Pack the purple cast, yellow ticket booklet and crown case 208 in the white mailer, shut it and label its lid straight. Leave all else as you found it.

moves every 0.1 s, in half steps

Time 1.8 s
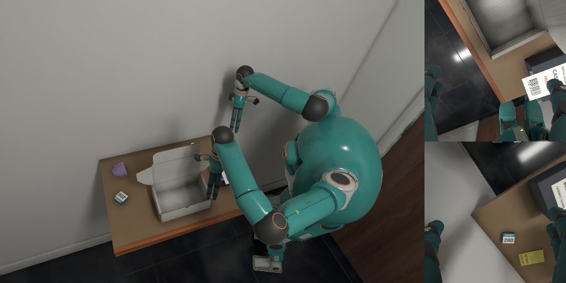C548 R546716477501600501486501401126t500425646i512574647m488574647e601650427 L521718394500600500513500599126t500575645i512426647m488426647e555673329

hold
hold
B500502498
B499505497
B499508495
B498511493
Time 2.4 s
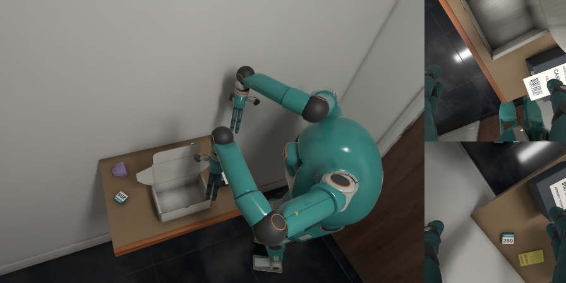C548 R546716476501600501485501401126t500425646i512574647m488574647e601650426 L521718393500600500515500599126t500575645i512426647m488426647e554673328

B498513492
B498515490
B498518489
B497520487
B497522486
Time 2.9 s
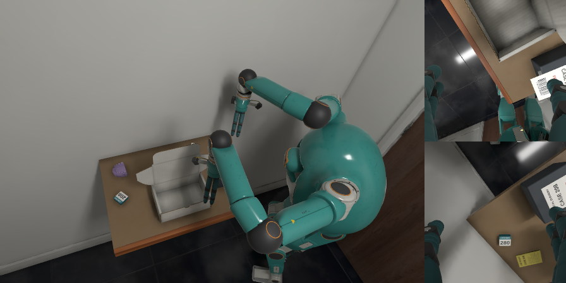C548 R548716471501600501481501402126t500425646i512574647m488574647e600650419 L520718389501600500519500598126t500575645i512426647m488426647e550673323

B496524484
B496526483
B496528482
B496530481
B496532480
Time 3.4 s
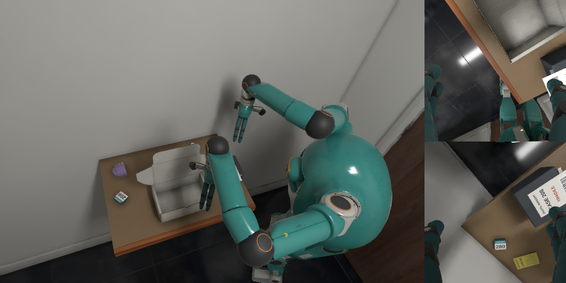C548 R551716462501600500475501403126t500425646i512574647m488574647e600650407 L517718382501600500525500597126t500575645i512426647m488426647e543673315

B496534479
B495535478
B495536477
B495537476
B495538475
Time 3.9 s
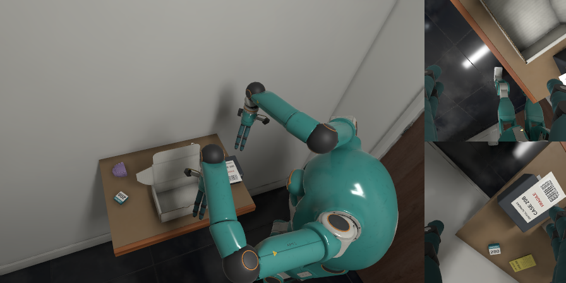C548 R554716450501600500466501406126t500425646i512574647m488574647e597650392 L513718374501600500533500594126t500575645i512426647m488426647e533673304

B495539475
B495540475
B495540474
B495540474
B495541474
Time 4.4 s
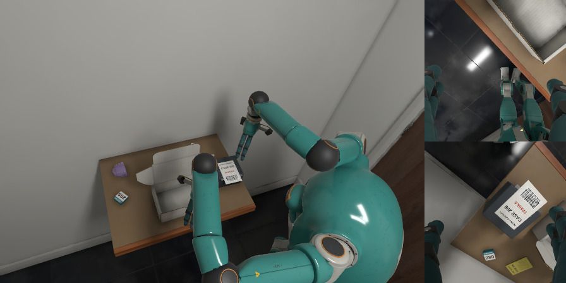C548 R555716437501600500457501410126t500425646i512574647m488574647e593650375 L507718365501600500542500591126t500575645i512426647m488426647e521673294

B495541474
B495541474
B495540474
B494540474
B494539475
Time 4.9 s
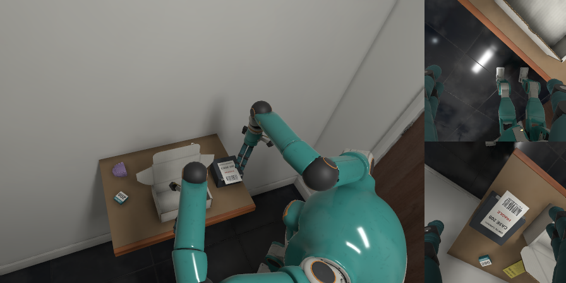C548 R556716424501600500449501414126t500425646i512574647m488574647e587650358 L501718356501600500551500586126t500575645i512426647m488426647e508673284

B495538476
B496537476
B496536476
B495535477
B495534479
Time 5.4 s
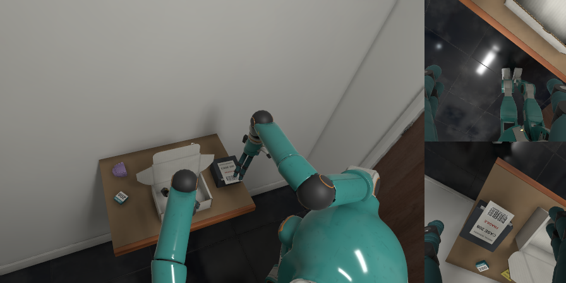C548 R555716412501600500441501419126t500425646i512574647m488574647e581650343 L494718350501600500558500581126t500575645i512426647m488426647e495673277

B495532480
B496531480
B496529481
B497527483
B497524485
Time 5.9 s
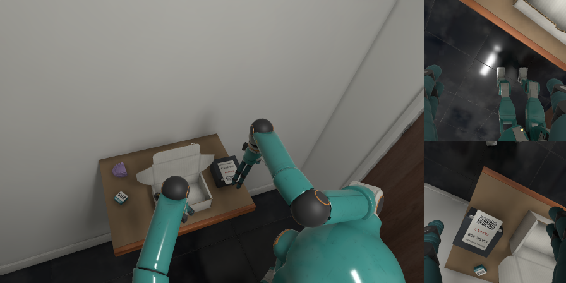C548 R553716402501600500436501423126t500425646i512574647m488574647e574650331 L489718344501600500564500577126t500575645i512426647m488426647e484673272

B497522486
B497520487
B497519488
B497516490
B498513491
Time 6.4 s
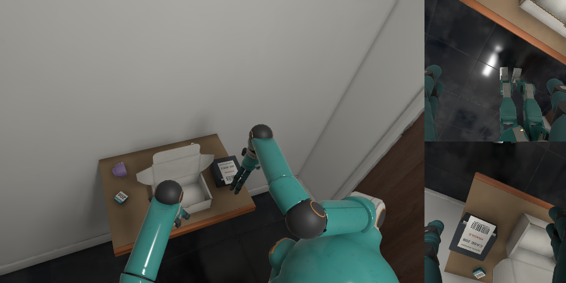C548 R552716396501600500433501426126t500425646i512574647m488574647e570650324 L485718341501600500567499574126t500575645i512426647m488426647e476673269

B499511493
B499508495
B499506496
hold
hold
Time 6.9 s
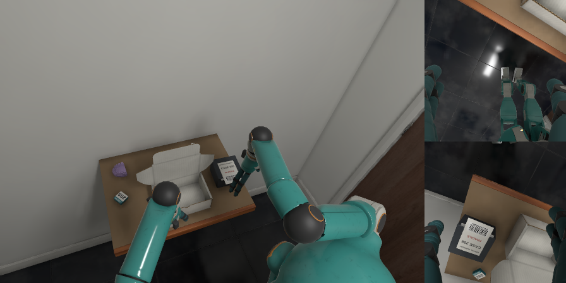C548 R552716394501600500431501427126t500425646i512574647m488574647e568650321 L484718340501600500568499573126t500575645i512426647m488426647e474673268

hold
hold
hold
R498498503502500501500
R498496511503500502500
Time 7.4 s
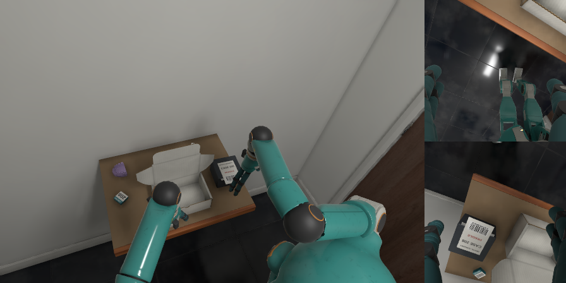C548 R552715395500600501431501427126t500425646i512574647m488574647e568650322 L484718340501600500568500573126t500575645i512426647m488426647e474673268

R499492516505498503500
R497490522507498504500
R497486527511500505500e495506504
R498484532513498506500e493510503
R497480537514498507500e494508506
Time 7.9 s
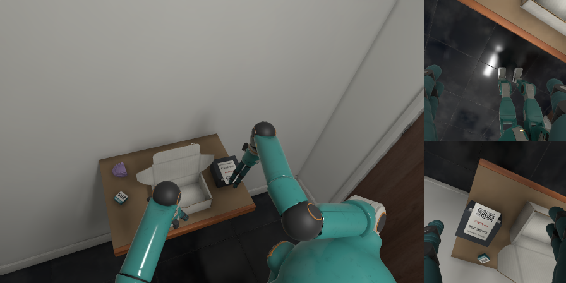C548 R551712402496599509433504426126t500425646i512574647m488574647e567650323 L484718340501600500568500573126t500575645i512426647m488426647e474673268

R497478544517498507500e494504508
R498472549520498506500e494504508
R499466552522498507500e493506510
R501464559524498507500e492508512
R504456563527498506500e493506510
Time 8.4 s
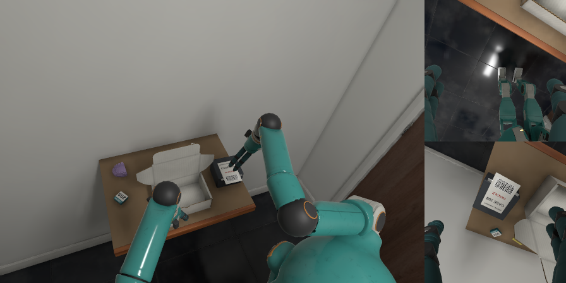C548 R550703417489595528434514427126t500425646i512574647m488574647e565652326 L484718340501600500568500573126t500575645i512426647m488426647e474673268

R507452568530498506500e491508513
R512446571533498505500e490510515
R517442574535500502500e490510518
R524438579537504498500e489512519
R532430582539506495500e485518526
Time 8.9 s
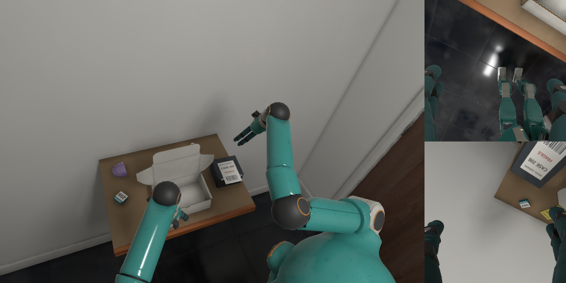C548 R555687438488582556433535435126t500425646i512574647m488574647e563654331 L484718340501600500568500573126t500575645i512426647m488426647e473674268

R541424583542508492500e484520528
R547422585544510489500e484520530
R554418585544514484500e483524539
R563410581548518479500e481530543
R567404576551520474500e483534544
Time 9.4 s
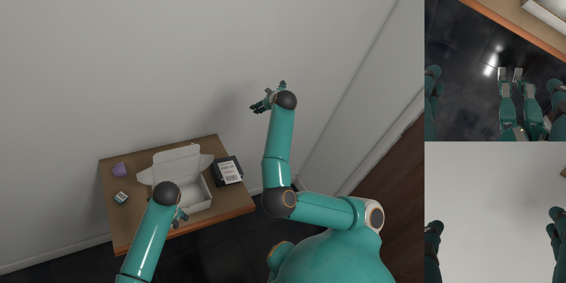C548 R570663461506553585435567463126t500425646i512574647m488574647e558659341 L484718340501600500568500573126t500575645i512426647m488426647e474674268

R568392567552520470500e483538547
R563392557552522465500e482548555
R555382544555522462500e485552555
R540374530555520458500e488556557
R523370513557518451500e491558557
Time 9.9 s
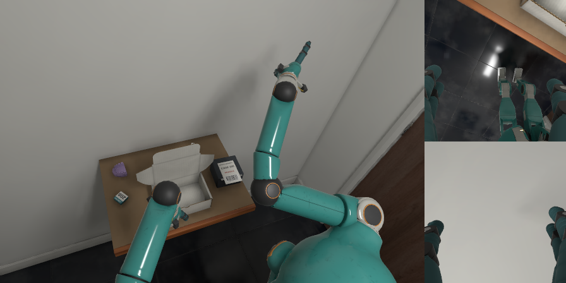C548 R585630473532501595461591513126t500425646i512574647m488574647e555670356 L484718340501600500568500573126t500575645i512426647m488426647e474673268

R502372497556518446500e494566559
R479374481556518439500e498570561
R460378466555518433500e503568560
R445392453549524427500
R436398440545534422500
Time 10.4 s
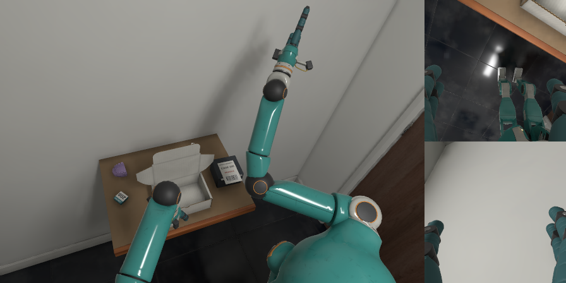C548 R575596464529439574523579556126t500425646i512574647m488574647e555687371 L484718340501600500568500573126t500575645i512426647m488426647e474673268

R430414436540546416500
R428428432536562411500
R425442428537578409500
R423458429537592409500
R414478435539606413500
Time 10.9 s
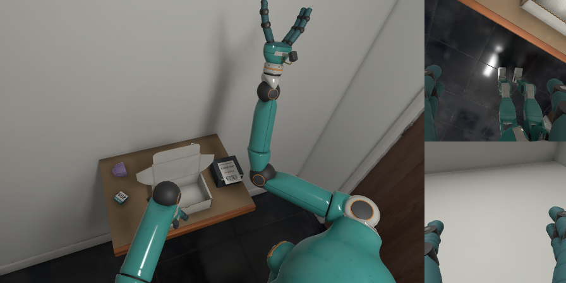C548 R554580445499407538596510526126t500425646i512574647m488574647e563700390 L484718340501600500568500573126t500575645i512426647m488426647e474673268

R400500440544614416500
R386530455549620417500
R375556467555620419500
R372580482560616422500
R376596494567612425500
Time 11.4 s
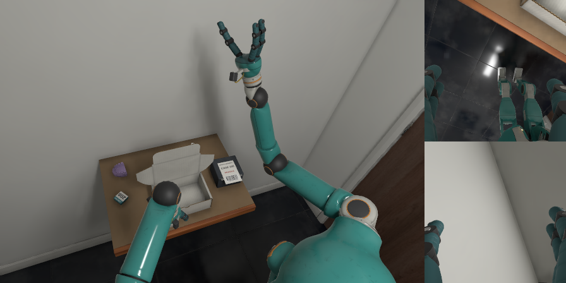C548 R521593435455412516550461423126t500425646i512574647m488574647e580708410 L484718340501600500568500573126t500575645i512426647m488426647e474673268

R390598503571604427500
R411584507572596433500e577474557
R436560513572590440500
R464526517572584447500
R492494526566580455500
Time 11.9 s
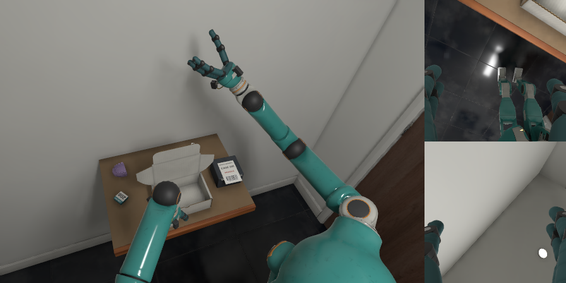C548 R502610438425437520460519410126t500425646i512574647m488574647e599700423 L484718340501600500568500573126t500575645i512426647m488426647e474673268

R517466536559578463500
R535454545550576469500e564392519
R541454554542574473500e559398509
R535470559532570474500e543414497
R518490563525566471500e521430490
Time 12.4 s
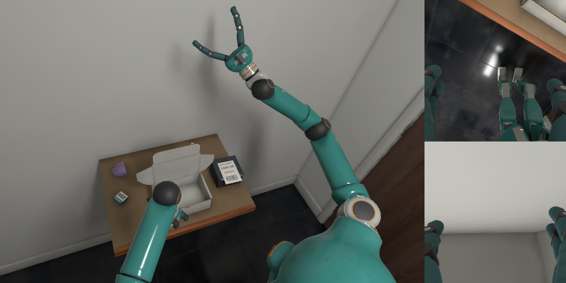C548 R510601452431445547429563468126t500425646i512574647m488574647e613675427 L484718340501600500568500573126t500575645i512426647m488426647e474673268

R494516559517560468500e498444484
R468546555513554463500e476458482
R449556540511548459500e459462475
R437574532507544454500e445470470
R438574521507542454500e437470465
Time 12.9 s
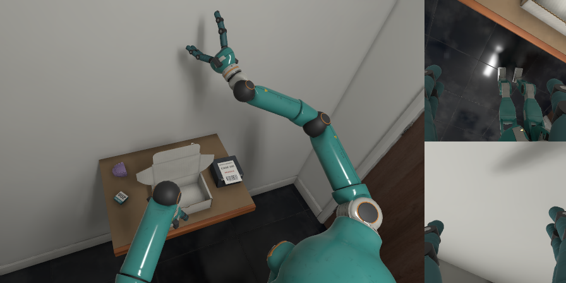C548 R499615465441462571452588507126t500425646i512574647m488574647e606663422 L484718340500600500568500573126t500575645i512426647m488426647e474673268

R446574516510542453500e436476462
R458566515514542454500e441482463
R479546517516542458500e449478461
R497542522515544460500e456486465
R515520524517544463500e466484468
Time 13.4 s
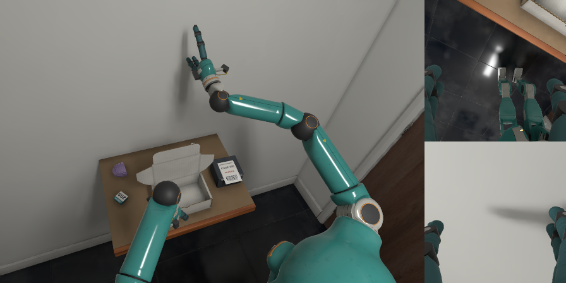C548 R494630471460471587498595531126t500425646i512574647m488574647e592658412 L484718340501600500568500573126t500575645i512426647m488426647e474673268

R526518530518544466500e470490473
R538502530519544472500e475492476
R545498530517542475500e479494481
R551488527517540478500e484490484
R554482524519540479500e487494487
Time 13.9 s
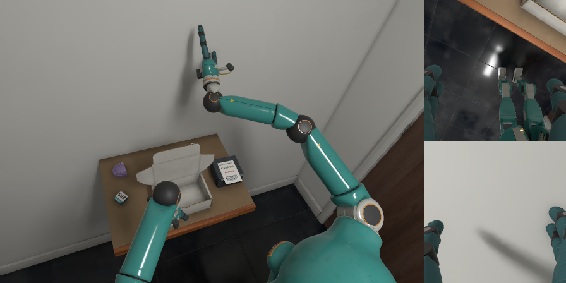C548 R506629479487462591535584540126t500425646i512574647m488574647e586656406 L484718340501600500568500573126t500575645i512426647m488426647e474673268

R553478519519540482500e488498485
R553474514517538485500e489498488
R552470509516534487500e494494491
R550470505515532488500e494494491
R545468501516530491500e491498489
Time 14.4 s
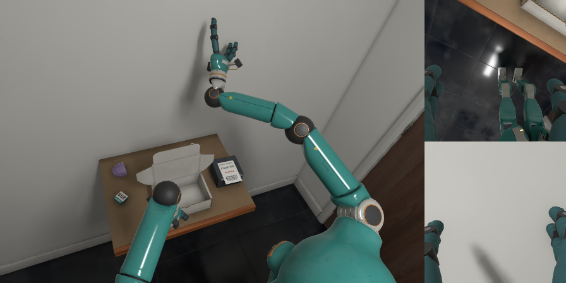C548 R520621482510448585559572537126t500425646i512574647m488574647e584654404 L484718340501600500568500573126t500575645i512426647m488426647e474673268

R540474498513528492500
R538470494512526493500
R533472493511522495500
R529474493511520495500e495496489
R526476491509518497500
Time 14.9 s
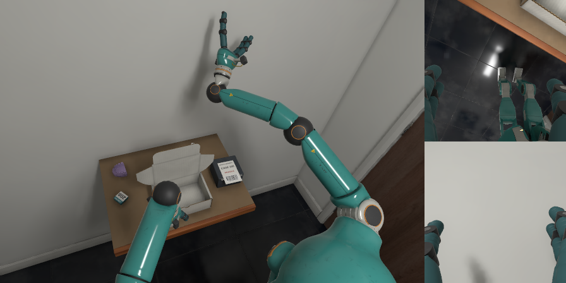C548 R529613480524438575570564531126t500425646i512574647m488574647e582654402 L484718340501600500568500573126t500575645i512426647m488426647e474673268

R521480490509514497500
R520482492508512498500
R516488494506510499500
R511490495503508499500
R507494497
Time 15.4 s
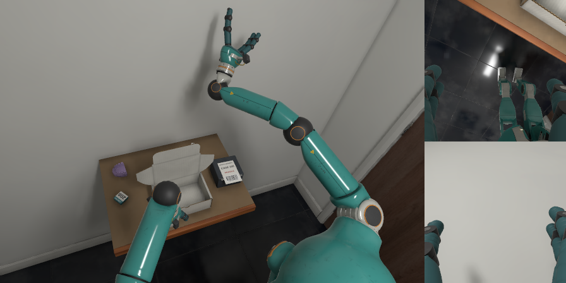C548 R534609478529434569574561527126t500425646i512574647m488574647e582653401 L484718340501600500568500573126t500575645i512426647m488426647e474674268

R504496498503502499500
hold
hold
hold
R501494520491492496500t500507500i500493500m500493500
R503486538481480489500t500512500i500488500m500488500
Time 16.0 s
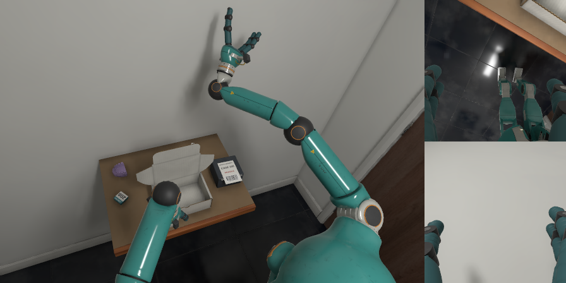C548 R534609479527434570574561528126t500426646i512573647m488573647e584652402 L484718340501600500568500573126t500575645i512426647m488426647e474674268

R510476543473464487500t500511500i500489500m500489500e596442536
R508470534469450489500t500509499i500490499m500490499e620440537
R509460508475442495500t500507500i500489500m500489500
R508464481477438502500t500506500i500489500m500489500
R515464460479436510500t500506500i500495500m500495500
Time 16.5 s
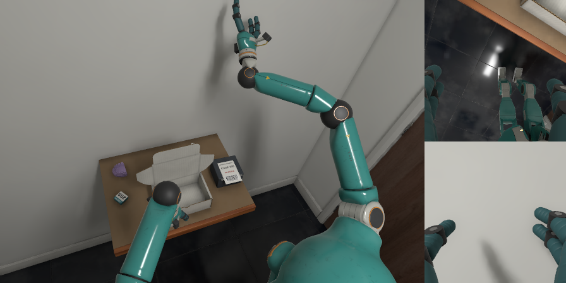C548 R535601484488452587562564544096t500441646i512554647m488554647e613638409 L484718340501600500568500573126t500575645i512426647m488426647e474673268

R520472448477438516500t500506500i500496500m500496500
R524488446476442522500t500500501e607512524
R525506452470448526500t500510501i500487500m500487500
R522530467462456528500t500502500i500499500m500499500
R513554480453462526500i500499500m500499500
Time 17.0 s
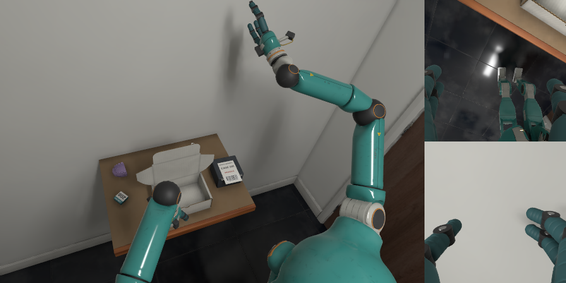C548 R540600472453468582522586546078t500450647i512545647m488545647e640640414 L484718340501600500568500573126t500575645i512426647m488426647e474673268

R507574493447470525500t500499499i500505500m500505500
R501590503444478523500
R496604509442486519500
R496612514439492515500
R494618513436498513500e501510506
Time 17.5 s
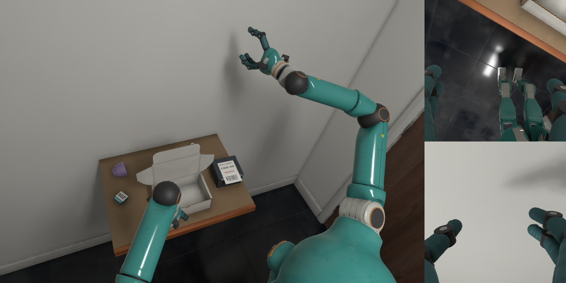C548 R540626472441500581498600498084t500449646i512550647m488550647e647646417 L484718340501600500568500573126t500575645i512426647m488426647e474673268

R494620513437502511500e497508505
R496620509440506508500e493510507
R500618507442510504500
R502618501445512504500
R505618496446514502500
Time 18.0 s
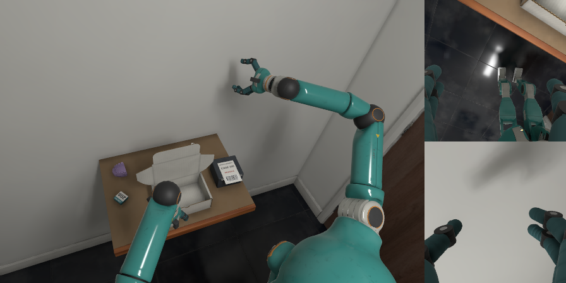C548 R540659474445540574488583446084t500449646i512550647m488550647e645649419 L484718340501600500568500573126t500575645i512426647m488426647e474673268

R507614493448516499500
R508610488449518497500e484508506
R510610482449520497500e481508507
R515610478448522494500e482514509
R521612473447524493500e481516511
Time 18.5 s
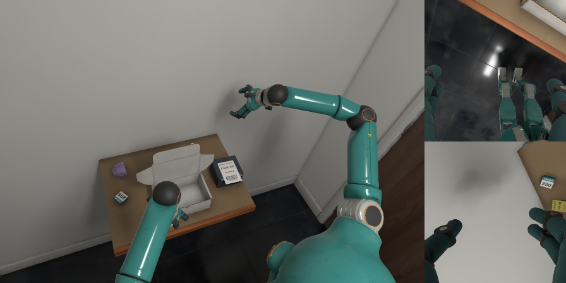C548 R543690469458572555476550417084t500449646i512550647m488550647e641653422 L484718340501600500568500573126t500575645i512426647m488426647e474673268

R522614467446528490500e479516510
R524612461447530489500e476518510
R530612455448532484500
R533606447446532480500
R532596445447532481500
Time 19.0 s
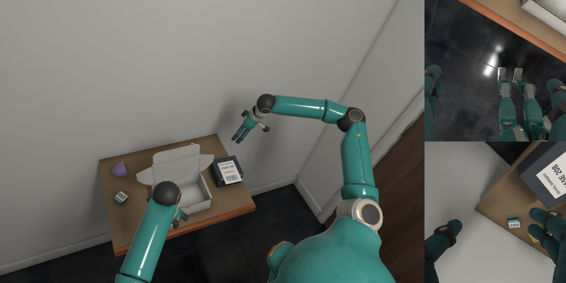C548 R551721457481596522454511412084t500449646i512550647m488550647e635659425 L484718340501600500568500573126t500575645i512426647m488426647e474674268

R527576453458526484500
R520550467472520488500
R511524483486510493500
hold
hold
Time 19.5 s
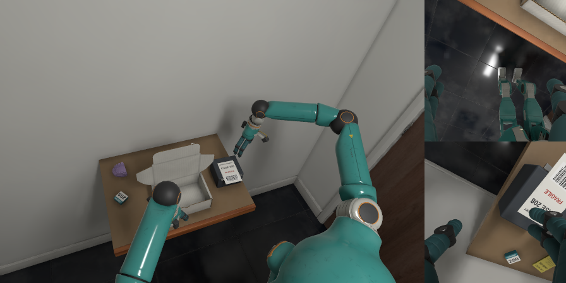C548 R556733449492600502442496419084t500449646i512550647m488550647e633663427 L484718340501600500568500573126t500575645i512426647m488426647e474674268

hold
B501501499
B505505497
B511510494
R496500499 B517514491
B523519488
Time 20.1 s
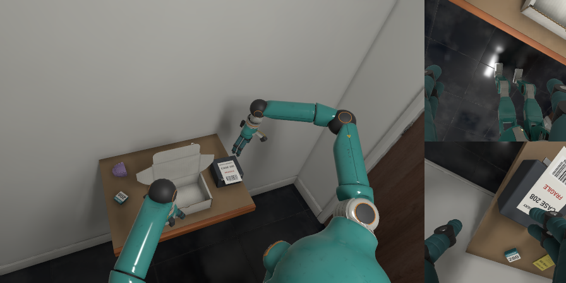C548 R554733450491600502441496420084t500449646i512550647m488550647e629663426 L480718342500600500570500572126t500575645i512426647m488426647e468674270

B528523485
B532527482
B535530480
B539532478
B541534477
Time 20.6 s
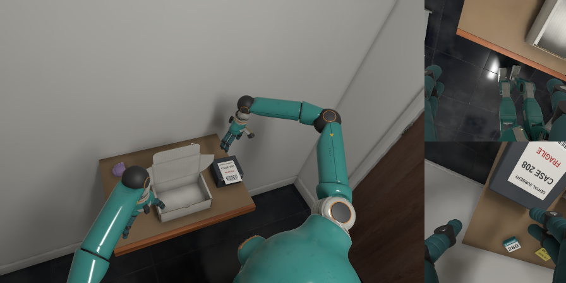C548 R541732454492600503435497424084t500449646i512550647m488550647e615663426 L460718352500600500574500567126t500575645i512426647m488426647e443674282

B543536476
B544537476
B544536475
B543535476
B542534477
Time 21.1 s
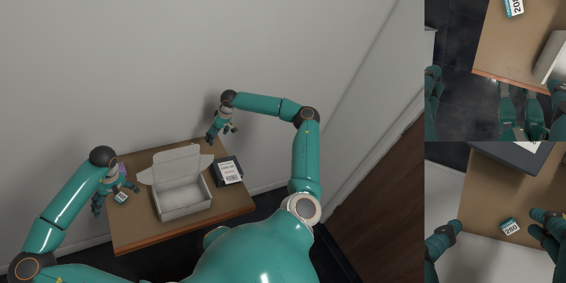C548 R525733462492600503429497430084t500449646i512550647m488550647e596663427 L435718368501600500580500560126t500575645i512426647m488426647e412674299

B539533478
B536531480
B533527482
B528523484
B523520487
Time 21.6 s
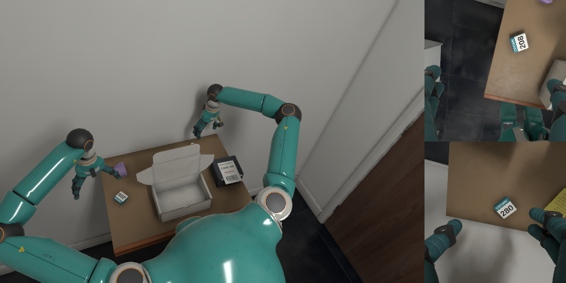C548 R512733470492600504424497435084t500449646i512550647m488550647e581663429 L416718382501600500584499554126t500575645i512426647m488426647e388674315

B518516490
B512511493
B506505496
hold
hold
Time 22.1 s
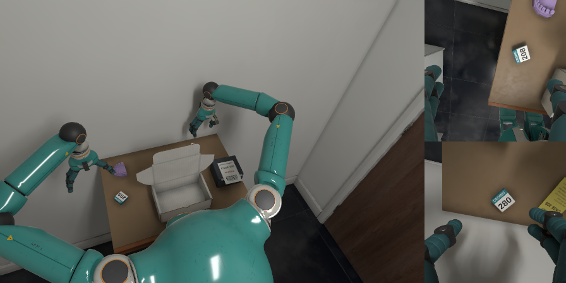C548 R509733472492600504422497437084t500449646i512550647m488550647e577663430 L410718387501600500585499552126t500575645i512426647m488426647e381674320

hold
hold
hold
hold
hold
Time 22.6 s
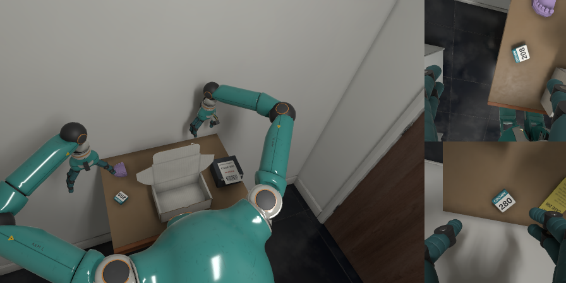C548 R509733472492600504422497437084t500449646i512550647m488550647e577663430 L411718387501600500585500552126t500575645i512426647m488426647e381674320

R491504496500504500500 L506510502500496500500t500496500i500504500m500504500
R476512489498510499500 L513524506500490500500t500488500i500512500m500512500
R454522479497518498500 L524548514500480500500t500488500i500512500m500512500
R435530471497524498500 L534566521500472500500t500490500i500511500m500511500
R422536465497530498500e432504512 L540580522500468500500t500493500i500511500m500511500
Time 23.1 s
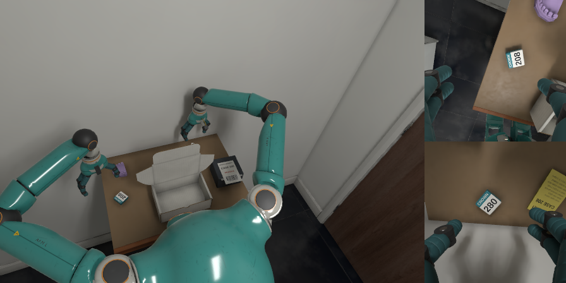C548 R498738467495600503414497450084t500449646i512550647m488550647e569664432 L417730390500600499576500565105t500562646i512440647m488440647e382677324

R416540460497534498500e418504510 L544586525502466501500t500494500i500511500m500511500
R413538461497536498500e416508506 L542582523502468501500t500494500i500511500m500511500
R416538460495536497500e417512502 L539574521500472500500t500494500i500511500m500511500
R421536464497536498500 L529564515501480498500t500493500i500511500m500511500
R430536468498534496500 L518558510503486499500t500492500i500511500m500511500
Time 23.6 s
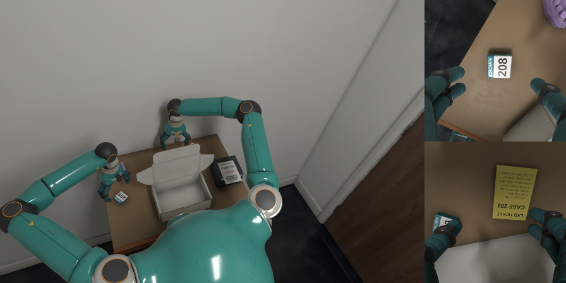C548 R476749457499600501402499481084t500449646i512550647m488550647e547667433 L426750395500600500557500582080t500553646i512456647m488456647e385687334

R446534476498526499500 L508550506t500492500i500504500m500504500
R463538483498518499500 L505542503500498500500t500491500i500505500m500505500
R484540492 L503530499t500491500
R494538498500504500500 L500518500t500491500
R500530500e493508500 Lt500494499i500508499m500508499
